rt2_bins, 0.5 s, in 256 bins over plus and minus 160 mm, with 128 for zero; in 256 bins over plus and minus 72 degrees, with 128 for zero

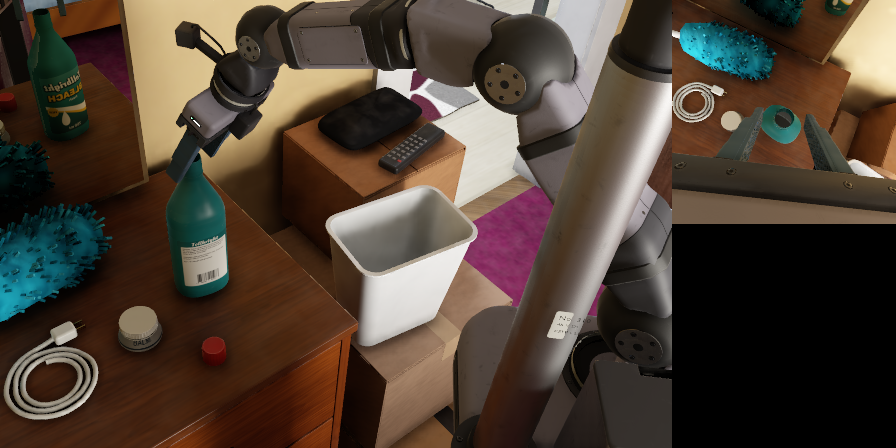R 344 559 261, 22 43 -88, 89 -46 0, 62. Camera -471 312 920, 73 3 -68, 10 -99 6

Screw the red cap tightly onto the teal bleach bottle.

0 129 131 122 128 128 128 137
